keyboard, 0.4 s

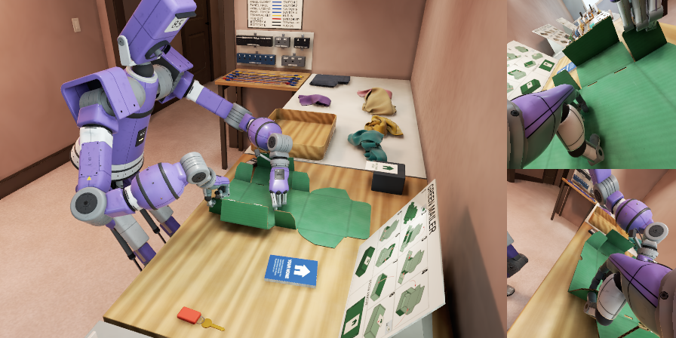R -126 648 1002, 3 100 5, 46 -6 88, 0, tips 17 35 105, 20 51 105, 7 44 71, -10 40 62. L 72 702 1064, 1 100 0, 4 0 100, 30, tips 16 -15 107, 16 -78 107, 7 -44 74, -10 -40 66. Base. Camera 701, 0 46 89, 100 1 0

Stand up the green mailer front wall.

R> d42 r8 s6 k9 j5 middle 0 0 -3 ring 0 1 -3
